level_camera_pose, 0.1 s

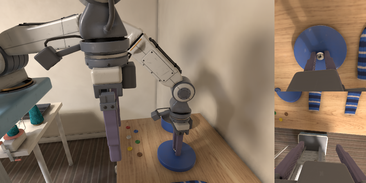R -47 193 234, 0 100 0, 11 0 -99, 80. L 129 437 439, 0 100 0, 11 0 -99, 20. Camera 469, -2 41 91, 100 4 0
R488548308500600500511500401080 L532609360500600500511500401020

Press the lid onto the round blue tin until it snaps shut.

R488548309 L532605360500600500511500401000
